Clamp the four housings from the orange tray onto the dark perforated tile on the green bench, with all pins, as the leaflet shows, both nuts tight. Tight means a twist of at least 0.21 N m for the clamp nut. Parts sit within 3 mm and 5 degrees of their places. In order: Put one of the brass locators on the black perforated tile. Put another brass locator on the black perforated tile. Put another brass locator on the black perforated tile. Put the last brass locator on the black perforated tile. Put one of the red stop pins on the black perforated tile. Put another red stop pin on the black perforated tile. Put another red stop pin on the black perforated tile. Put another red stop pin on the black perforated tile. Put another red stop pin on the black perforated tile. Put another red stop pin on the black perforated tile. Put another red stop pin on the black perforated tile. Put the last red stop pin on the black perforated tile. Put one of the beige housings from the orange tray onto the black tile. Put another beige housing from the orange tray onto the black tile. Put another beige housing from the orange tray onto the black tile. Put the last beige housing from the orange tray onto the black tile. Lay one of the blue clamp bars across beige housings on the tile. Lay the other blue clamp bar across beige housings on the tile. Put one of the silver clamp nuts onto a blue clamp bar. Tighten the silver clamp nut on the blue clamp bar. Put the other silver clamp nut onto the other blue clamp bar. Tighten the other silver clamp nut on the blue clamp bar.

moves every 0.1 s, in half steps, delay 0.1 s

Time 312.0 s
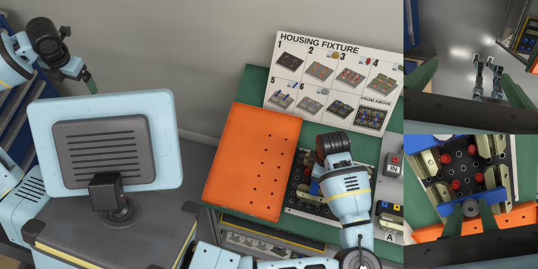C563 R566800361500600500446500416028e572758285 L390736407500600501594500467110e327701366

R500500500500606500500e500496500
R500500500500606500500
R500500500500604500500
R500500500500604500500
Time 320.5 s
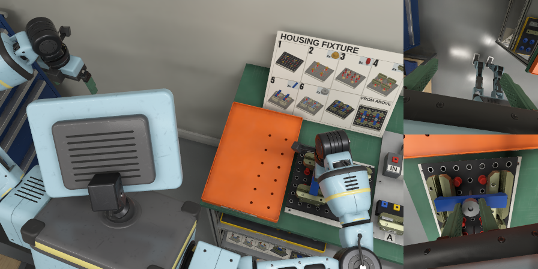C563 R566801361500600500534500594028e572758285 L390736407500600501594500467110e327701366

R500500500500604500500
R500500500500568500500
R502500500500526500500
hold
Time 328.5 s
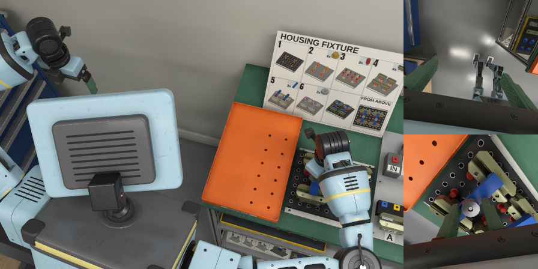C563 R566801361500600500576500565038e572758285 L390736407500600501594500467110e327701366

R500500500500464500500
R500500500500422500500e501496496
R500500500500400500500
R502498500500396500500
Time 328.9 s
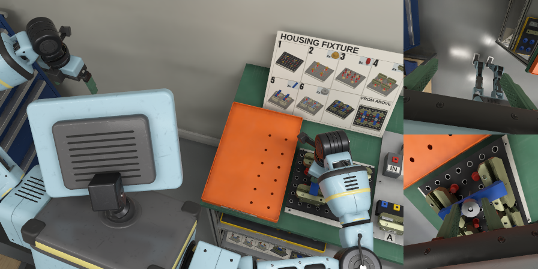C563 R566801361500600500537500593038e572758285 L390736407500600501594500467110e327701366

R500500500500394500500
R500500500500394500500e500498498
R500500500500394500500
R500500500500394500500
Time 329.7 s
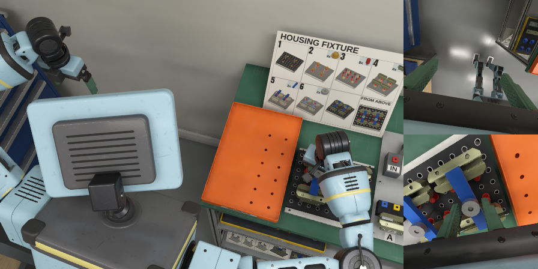C563 R566801361500600500406500533038e572758285 L390736407500600501594500467110e327701366

R500500498500394500500
R500500500500394500500
R500500500500396500500e500496498
R500500500500396500500
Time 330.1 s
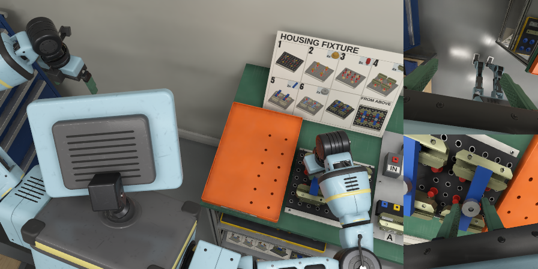C563 R566801361499600500411499454038e572758285 L390736407500600501594500467110e327701366

R500498500500396500500
R500500500500394500500
R500500500500394500500
R500500500500394500500e501496496
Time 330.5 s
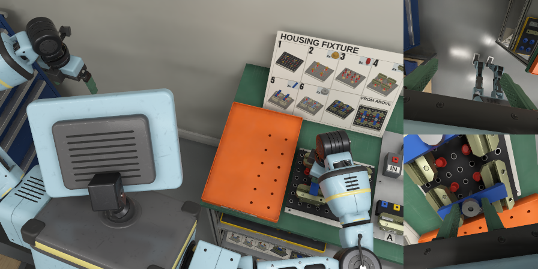C563 R566801361499600499471499404038e572759285 L390736407500600501594500467110e327701366

R500500500502394500500
R500500500502394500500
R500500500500394500500
R500500500500396500500
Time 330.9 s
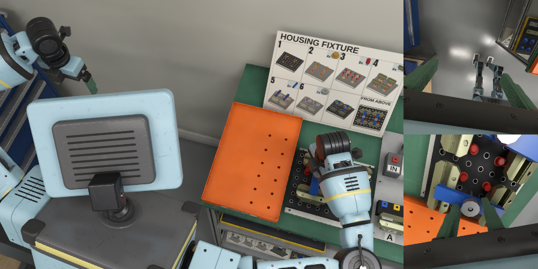C563 R566801361499600500549500413038e572758285 L390736407500600501594500467110e327701366

R500500500500394500500e500496498
R500500500500398500500
R500500500502432500500
R500502500502474500500
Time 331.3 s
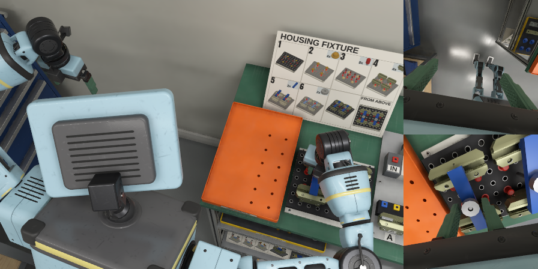C563 R566801361499600500594501465038e572758285 L390736407500600501594500467110e327701366

R500500500500496500500
R500500500500500500462
hold
hold
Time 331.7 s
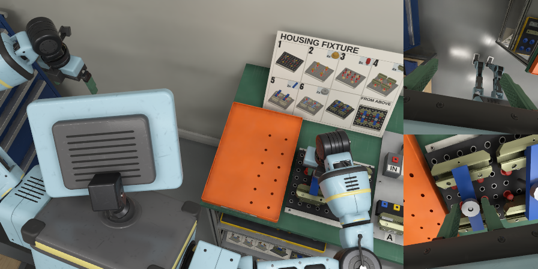C563 R566801361499600500594501467029e572758285 L390736407500600501594500467110e327701366

hold
R500500500500504500500
R500500500498536500500
R500500500498580500500
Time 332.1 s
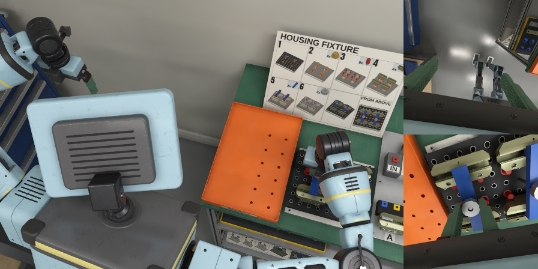C563 R566801361499600500590501456028e572758285 L390736407500600501594500467110e327701366

R502500500500602500500e500498498
R502500500500606500500
R502500500500608500500
R502500500498608500500
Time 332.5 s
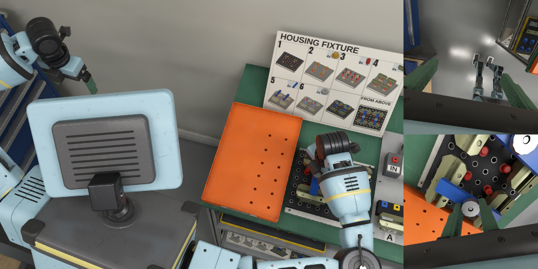C563 R566801361499600500532500405028e572758285 L390736407500600501594500467110e327701366

R500500500498608500500e500496498
R502500500500608500500
R502500500498606500500
R502500500498608500500
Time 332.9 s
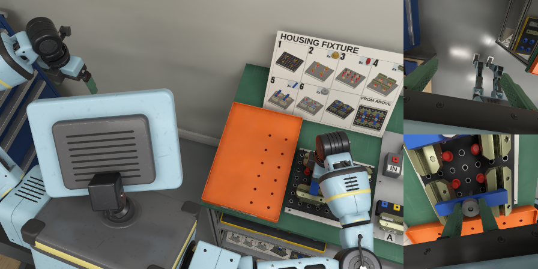C563 R566801361500600500452500412028e572758285 L390736407500600501594500467110e327701366

R502500500498608500500e500498500
R502500500498608500500
R502500500498608500500
R502500500500608500500
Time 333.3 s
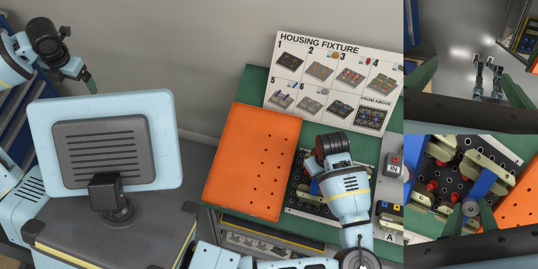C563 R566801361500600500403500475028e572758285 L390736407500600501594500467110e327701366

R500500500500608500500e500496498
R500500500500608500500
R500500500500608500500
R502500500500604500500
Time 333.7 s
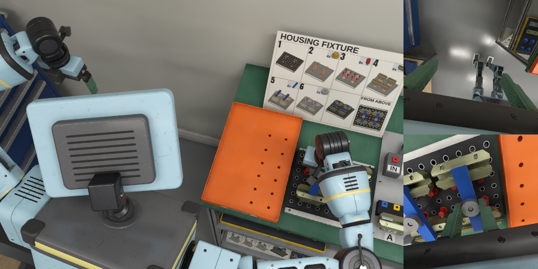C563 R566801361500600500416500554028e572758285 L390736407500600501594500467110e327701366

R502500500500570500500
hold
R500500500500506500500
hold
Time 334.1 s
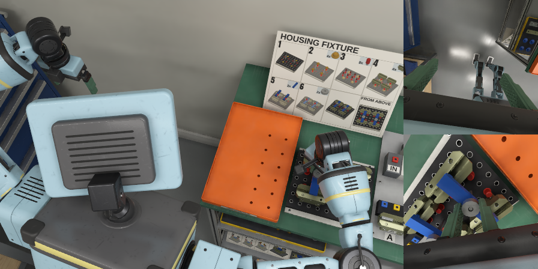C563 R566801361500600500437500578028e572759285 L390736407500600501594500467110e327701366

hold
R500500500500518500500
R500500500500536500500e500494498
R500500500500542500500
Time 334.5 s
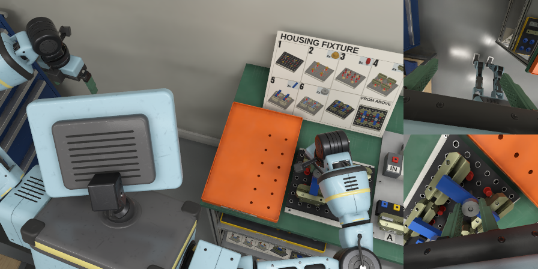C563 R566801361500600500448500586028e572758285 L390736407500600501594500467110e327700366

R500500500500542500500
R500500500500544500500
R500500500500544500500
R500500500500542500500
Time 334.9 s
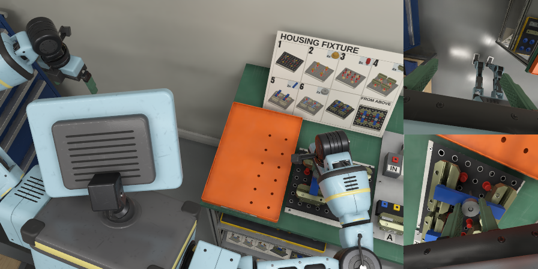C563 R566801361500600500479500598028e572758285 L390736407500600501594500467110e327700366

R500500500500542500500
R500500500500544500500
R500500500500544500500
R500500500500544500500
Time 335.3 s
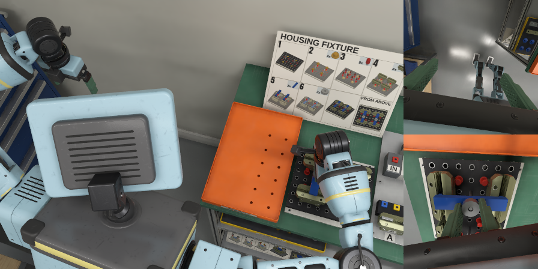C563 R566801361500600500511500599028e572758285 L390736407500600501594500467110e327700366

R500500500500542500500e501496496
R500500500500528500500
hold
hold
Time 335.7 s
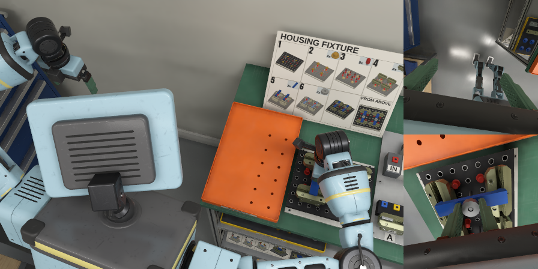C563 R566801361500600500530500595028e572758285 L390736407500600501594500467110e327701366

R500500500500500500500
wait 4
R500500500500502500500
R500500500500506500500
hold
hold
R500500500500504500516
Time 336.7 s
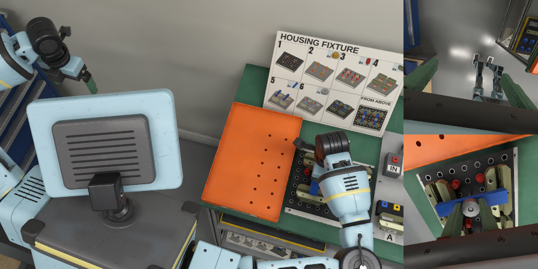C563 R566801361500600500531500595028e572758285 L390736407500600501594500467110e327701366

hold
hold
hold
R500498500
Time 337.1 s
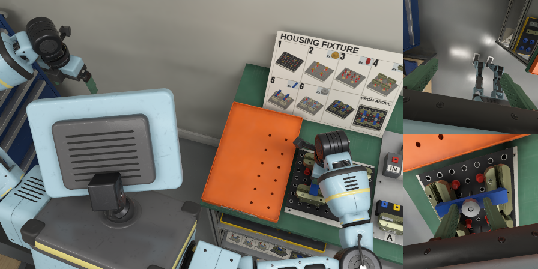C563 R566801361500600500533500594044e572758285 L390736407500600501594500467110e327701366

R500486500
R500470500500500500505
R498444500
R494422497500500500520
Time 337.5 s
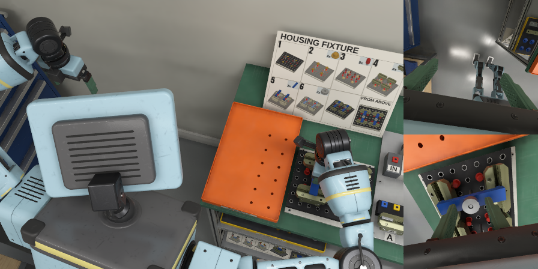C563 R566797361500600500533500594049e572756286 L390736407500600501594500467110e327701366

R489408492
R485408488500500500521
R485420488
R487436490498500500507e499472510
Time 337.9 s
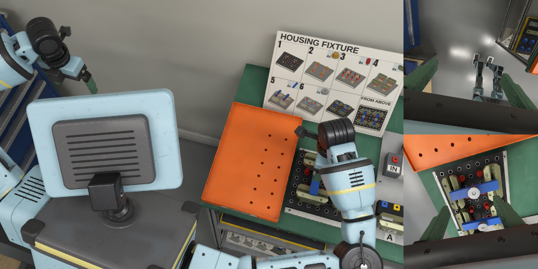C563 R563777359500600500533500594084e571752289 L390736407500600501594500467110e327701366

R491454493e497470504 Le498498500
R495472495e496474497
R496488497500500500500
hold
